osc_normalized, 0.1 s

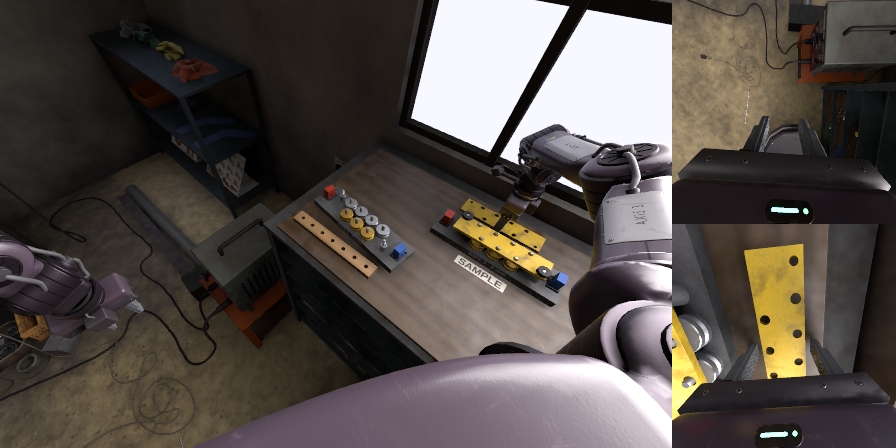R 444 -663 25, 0 0 -100, 47 -88 0, 74. L 450 324 110, 17 7 -98, 38 -92 0, 42. Base. Camera 128 -26 662, 58 -20 -79, -32 -95 0

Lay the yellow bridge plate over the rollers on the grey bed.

[0.000, 0.000, 0.000, 0.000, 0.000, 0.000, 0.39, 0.000, 0.000, 0.000, 0.000, 0.000, 0.000, 0.23, 0.000, 0.000, 0.000]
